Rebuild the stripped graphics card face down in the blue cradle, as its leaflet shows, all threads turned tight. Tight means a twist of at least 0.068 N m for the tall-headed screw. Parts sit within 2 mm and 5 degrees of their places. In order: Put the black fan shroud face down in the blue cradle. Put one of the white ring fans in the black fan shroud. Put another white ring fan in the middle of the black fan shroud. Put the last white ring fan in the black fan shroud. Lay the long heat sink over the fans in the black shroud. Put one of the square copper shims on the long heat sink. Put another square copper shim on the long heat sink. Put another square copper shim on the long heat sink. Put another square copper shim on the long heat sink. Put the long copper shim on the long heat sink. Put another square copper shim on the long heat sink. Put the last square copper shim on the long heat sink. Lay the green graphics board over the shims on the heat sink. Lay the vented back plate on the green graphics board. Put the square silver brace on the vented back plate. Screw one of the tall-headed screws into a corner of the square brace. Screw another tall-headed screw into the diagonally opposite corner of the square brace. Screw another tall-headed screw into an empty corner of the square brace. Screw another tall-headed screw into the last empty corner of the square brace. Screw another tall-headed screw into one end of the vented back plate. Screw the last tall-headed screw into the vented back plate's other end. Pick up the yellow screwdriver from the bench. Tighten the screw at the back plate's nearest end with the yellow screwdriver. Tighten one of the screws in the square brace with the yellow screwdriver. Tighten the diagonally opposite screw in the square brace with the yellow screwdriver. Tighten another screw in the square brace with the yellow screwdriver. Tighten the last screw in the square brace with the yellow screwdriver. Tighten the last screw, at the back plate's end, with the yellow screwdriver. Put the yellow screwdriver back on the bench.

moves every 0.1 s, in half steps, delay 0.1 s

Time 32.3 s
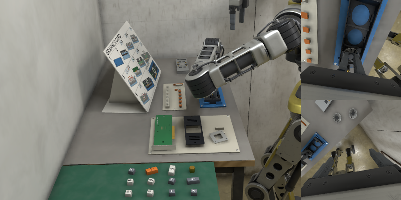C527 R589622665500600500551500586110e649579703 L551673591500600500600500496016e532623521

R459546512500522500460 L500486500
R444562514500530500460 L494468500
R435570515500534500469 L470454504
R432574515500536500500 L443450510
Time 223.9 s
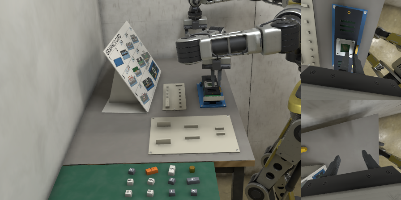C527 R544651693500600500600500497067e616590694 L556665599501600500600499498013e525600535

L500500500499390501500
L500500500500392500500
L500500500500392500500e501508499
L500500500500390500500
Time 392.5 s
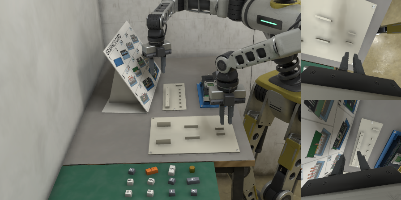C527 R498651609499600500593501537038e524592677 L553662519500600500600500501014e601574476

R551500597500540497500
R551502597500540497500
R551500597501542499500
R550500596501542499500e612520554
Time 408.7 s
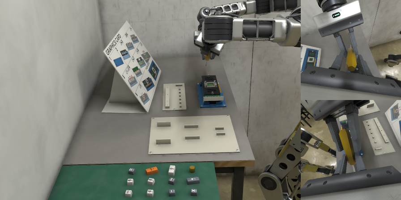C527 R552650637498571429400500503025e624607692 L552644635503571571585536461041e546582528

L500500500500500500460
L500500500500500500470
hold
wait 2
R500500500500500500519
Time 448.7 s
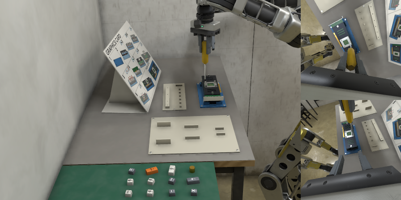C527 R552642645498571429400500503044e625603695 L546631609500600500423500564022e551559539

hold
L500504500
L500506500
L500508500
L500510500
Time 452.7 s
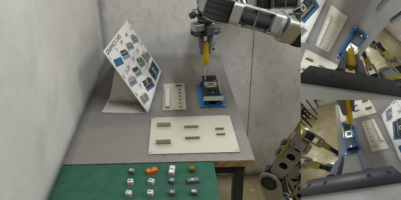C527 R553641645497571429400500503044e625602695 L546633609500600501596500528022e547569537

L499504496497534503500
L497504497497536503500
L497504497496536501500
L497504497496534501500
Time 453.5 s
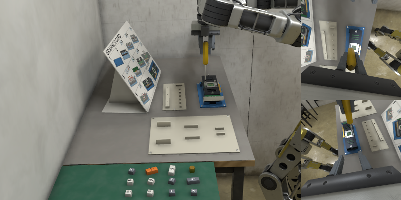C527 R553642645497571429400500503044e625602695 L546633609500600501598500479022e546571537

L497504497497534503500
L497504497497536503500
L497504497497536503500
L497504497499536501500
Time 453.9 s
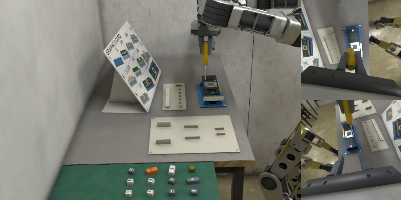C527 R553641645497571429400500503044e625602695 L546633609500600501590500455022e546572537

L497504497499536501500e500500503
L497504497497524503500
hold
hold
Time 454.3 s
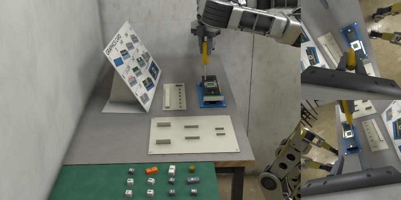C527 R553641645497571429400500503044e625602695 L546633609500600501578500437022e546572537

L497504497497540503500
L497504497497576503500
L497504497499570501500
L497504497499548501500
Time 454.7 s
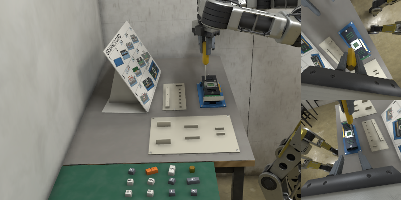C527 R553641645497571429400500503044e625602695 L546633609500600501558501418022e546573537

L497504500497526503500
hold
hold
L497504497500504503500
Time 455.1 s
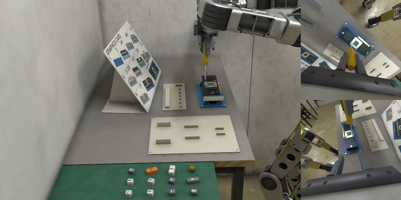C527 R553641645497571429400500503044e625602695 L546633609500600500539500408022e545574537

Le501496499
hold
hold
L497504500499488501500
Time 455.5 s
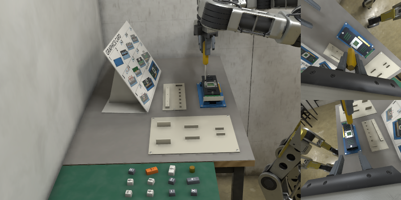C527 R553641645497571429400500503044e625602695 L546633609500600501538501408022e546574536

L496504498499476501500
L496500498499482501500
L499496499
L499492499
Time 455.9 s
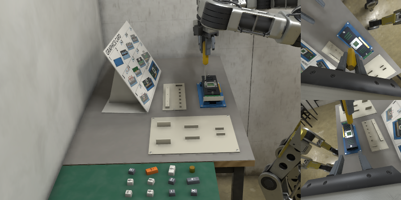C527 R553642645497571429400500503044e625602695 L546633609501600501548500412022e546574536

L499488499500496503500
L501490499500482503500
L504496496500464500500
L507498493500436500500e506486497
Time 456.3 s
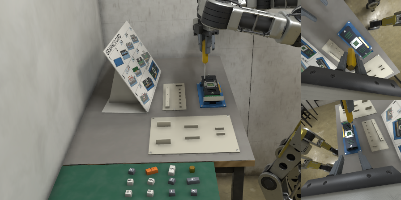C527 R552642645498571429400500503044e625602695 L546631609499600501553501415022e546573536

L509496492500410500500e507482493
L510494490501396499500e507486493
L510496488501392499500e507488490
L510496488500392500500e507486490
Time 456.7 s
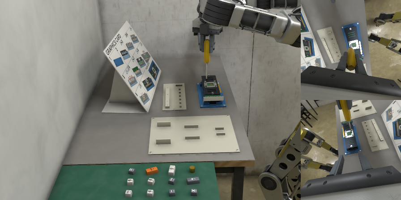C527 R553642645497571429400500503044e625602695 L548630607499600500592501462022e547570535

L512496489500392500500e507486493
L512498489500392500500e507486490
L510500488500392500500e507486490
L510500488501392499500e509486489
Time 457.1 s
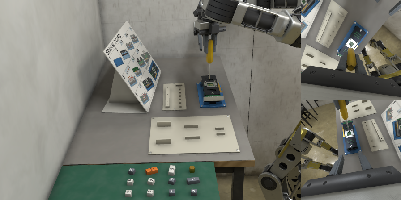C527 R552641645498571429400500503044e625602695 L550629605499600500595501532022e549567533

L512500489501392499500
L510502490500392500500
L510502490499390499500
L512502489500390500500e512482492
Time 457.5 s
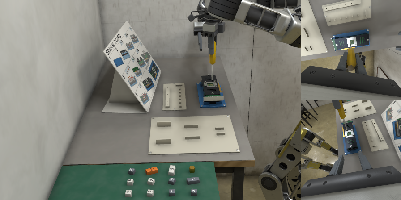C527 R552642645498571429400500503044e625602695 L552630602500600500532500595022e551564531

L510502488500394500500e513480490
L509502489500404500500
L507502493500418500500
L506502494499442499500
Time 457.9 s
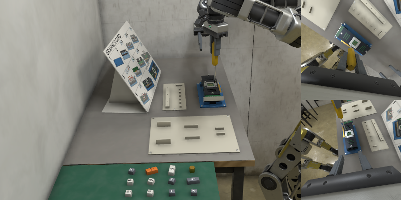C527 R553641645498571429400500503044e625602695 L555630599500600500456500590022e553561529

L504500496500464500500
L501500499500482500500
hold
L500500500
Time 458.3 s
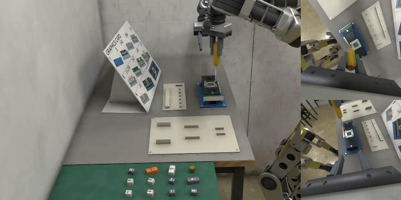C527 R553642645498571429400500503044e625602695 L556631599500600500430500572022e553560528

hold
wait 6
L499500501503500500500
L499502501
L500506500
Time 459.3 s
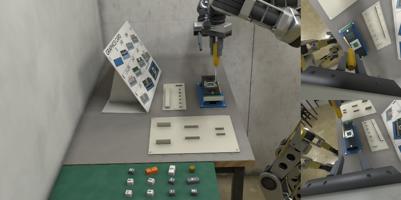C527 R552642645498571429400500503044e625602695 L555631599500600500430500572022e553560528

L500510500
L500508500
L499508499
L499510499
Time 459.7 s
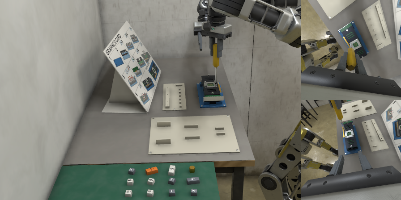C527 R553641645497571429400500503044e625602695 L555632599500600501430500572022e553561528

hold
hold
L500502500
L499496499
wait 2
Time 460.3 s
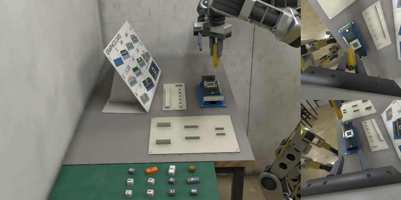C527 R552642645498571429400500503044e625603695 L555631599501600501430500572022e553561528

hold
L500502500
L500504500
L501506499
L500508500
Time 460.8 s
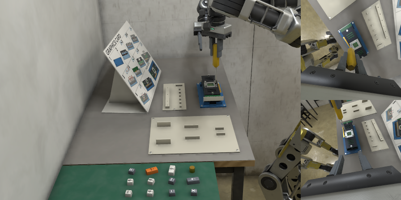C527 R552641645498571429400500503044e625602695 L555632599501600501430500572022e553561528

L499510499
hold
hold
L500504500
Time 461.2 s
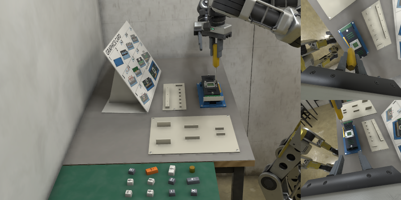C527 R553641645497571429400500503044e625602695 L555632599500600501430500572022e553561528

L500498500
L501496499
L501496499497500500500
L501500499
L500502500500500500500
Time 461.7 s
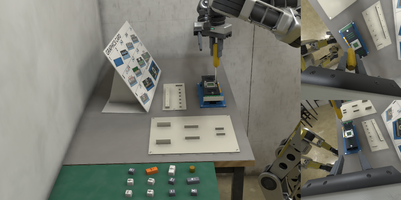C527 R553642645498571429400500503044e625602695 L555631598501600500430500572022e553561528

L500504500
L500506500
L500508500
L500510500
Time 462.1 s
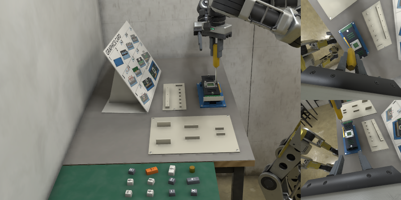C527 R553641645497571429400500503044e625602695 L556632598500600500430500572022e553561528

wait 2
L500504500
L500498500e504492502
L500496500
L501496501
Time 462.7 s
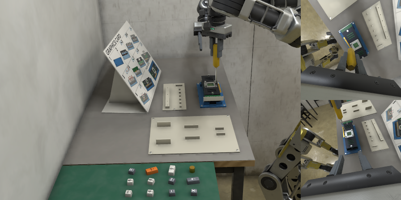C527 R552642645498571429400500503044e625603695 L555632598501600500430500572022e553561528

L501500501
L499502501
L500506500
L500506500
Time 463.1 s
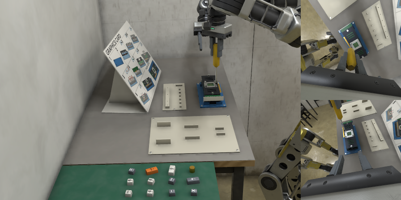C527 R552642645498571429400500503044e625602695 L556632599500600500430500572022e553560528

L500506500
L500506500
hold
hold
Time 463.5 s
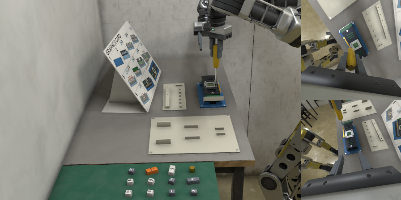C527 R553641645497571429400500503044e625602695 L556632599500600500430500572022e553560528

L500504500500542500500
L500504500500584500500
L500504500500598500500
L500504500499600499500e493514496
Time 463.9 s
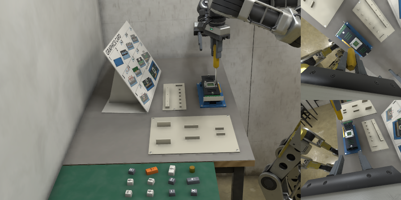C527 R553642645497571429400500503044e625602695 L556632599500600500463500593022e552562528

L501504499499600499500
L501504499500596500500
L500504497500574500500
L500504497499550499500e499504499
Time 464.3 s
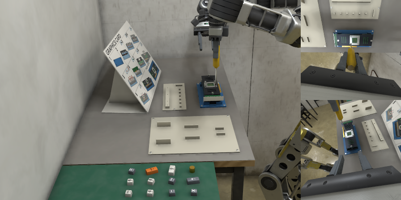C527 R553642645497571429400500503044e625602695 L556632599500600500532500595022e551565528

L499504499499538499500
L501504499499534499500
L501504499499534499500
L501504499499536499500
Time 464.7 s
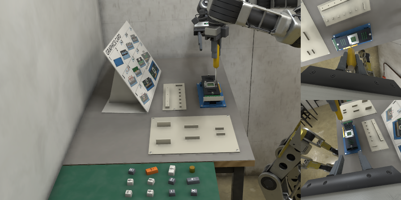C527 R553642645497571429400500503044e625602695 L556632599500600500557500582022e551566528

L500504497500536500500
L500504497500534500500
L499504499499534499500
L500504500497536500500
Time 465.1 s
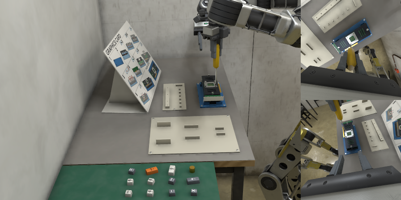C527 R553641645497571429400500503044e625602695 L556632599500600500575500566022e550568527

L501504499499536501500e500498503
L500504497500534500500
L499504499500534500500
L499504499497536500500
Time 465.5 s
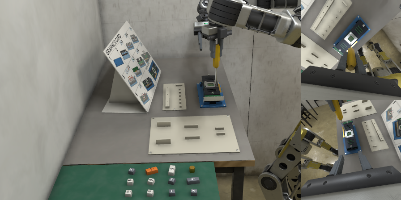C527 R553641645497571429400500503044e625602695 L556632599500600500589500545022e550568527

L499504499497536500500
L500504497499534501500
L500504497500534500500
L499504499499540501500
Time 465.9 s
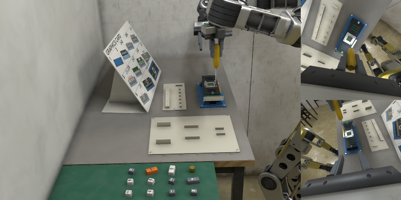C527 R553642645497571429400500503044e625602695 L556632599500600500597500524022e550569527

L499504499499562501500e499502501
L499504499499588501500
L499504499499600501500
L499504499499596501500
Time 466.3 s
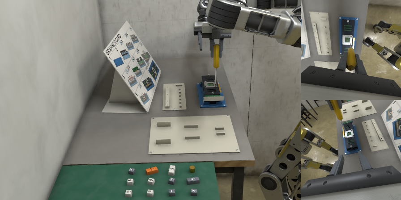C527 R553641645497571429400500503044e625602695 L556632599500600500596500471022e549570527

L499504499499566501500e499502501
L499504499499534501500
L499504499499518501500
L499504499499514501500
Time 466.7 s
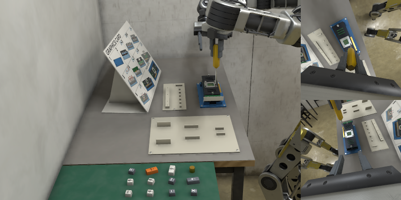C527 R553641645497571429400500503044e625602695 L556632599500600500576500436022e549571527

L497504497500514500500
L497504497500514500500
L499504499499510501500
hold
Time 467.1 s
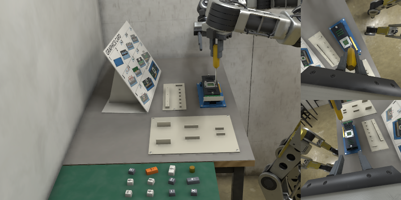C527 R553642645497571429400500503044e625602695 L556632599501600501571500430022e549572527

hold
hold
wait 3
L499504499499540501500
L499504499499576501500
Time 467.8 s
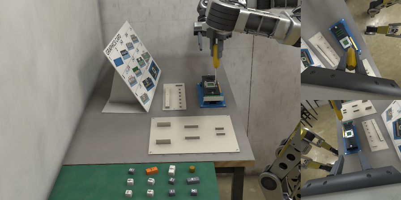C527 R553641645497571429400500503044e625602695 L556632599501600500570500429022e549572527

L499504499499570501500
L499504499500548500500e500500500
L497504500500526500500
L497504500499512501500
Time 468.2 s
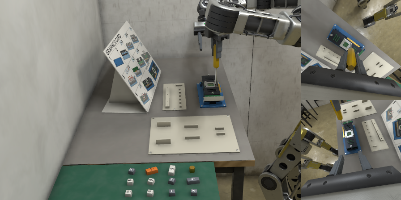C527 R553641645497571429400500503044e625602695 L556632599501600500536500407022e548573527

hold
L499504499
hold
hold
L499504499500488503500
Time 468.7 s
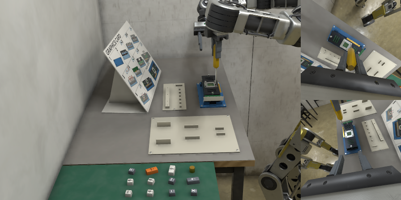C527 R553641645497571429400500503044e625602695 L556632599501600500528500404022e548573527

L499504499500476503500
L497500500500482500500
L497496500
L499490499
